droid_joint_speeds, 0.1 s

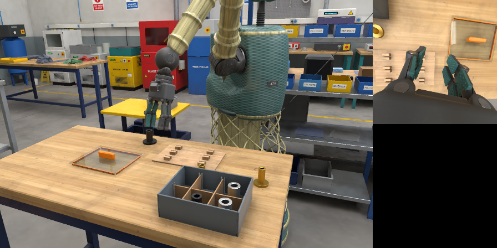R joints 148 7 -51 119 -128 23 -37, 508 -686 1020, 19 -26 -95, -81 -58 0, 52. Torso joints 618. Base. Camera 1485 -887 1362, -90 29 -33, 31 95 -2

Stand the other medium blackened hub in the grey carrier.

[0.27, 0.10, -0.20, 0.33, 0.05, -0.20, -0.28, 0.54, 0.000, 0.000, 0.000, 0.00]
